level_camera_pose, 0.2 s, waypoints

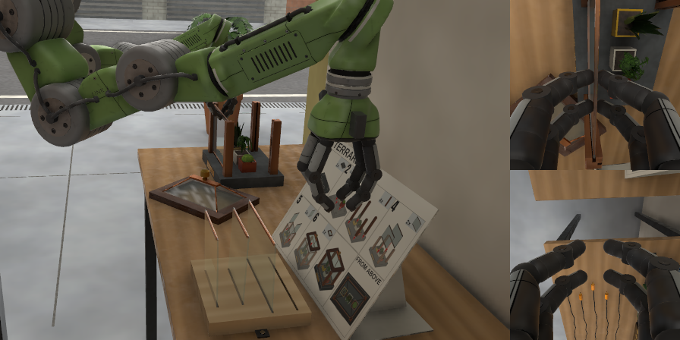R 134 321 751, 0 100 0, 97 0 24, 17, tips 19 -17 147, 18 17 147, -18 17 147, -18 -17 146. L -76 474 1713, 9 100 4, 96 -9 27, 0, tips 18 8 146, 18 -8 147, -18 -7 147, -18 8 147. Base. Camera 672, 2 36 93, 100 -6 0
R534580438500600500597500524017t500500500i500500500m500500500r500500500 L481619678509600504596491527000t500500500i500500500m500500500r500500500 B500500500

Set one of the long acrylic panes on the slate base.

R534580438500600500597500524018 L481619678508600503596491527001t500502499i500499499m500499499r500501499
